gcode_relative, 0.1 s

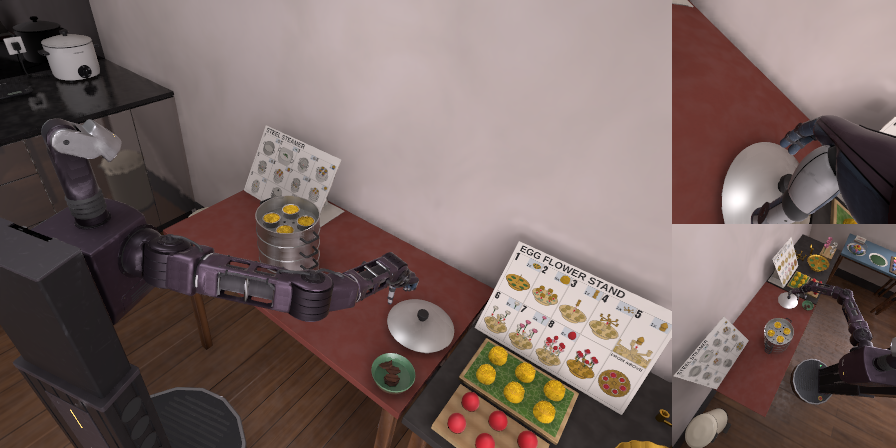R 452 -596 152, 0 1 -100, 97 -26 0, 69, tips 13 -1 104, 20 80 105, 5 80 105, -8 34 55, -18 33 50. Base. Camera -407 -723 1044, 74 28 -61, 39 -92 4

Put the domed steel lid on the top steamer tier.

G91 G1 X-1.4 Y-7.3 Z-8.9 A-0.3 B-0.1 C-1.3 S68.4
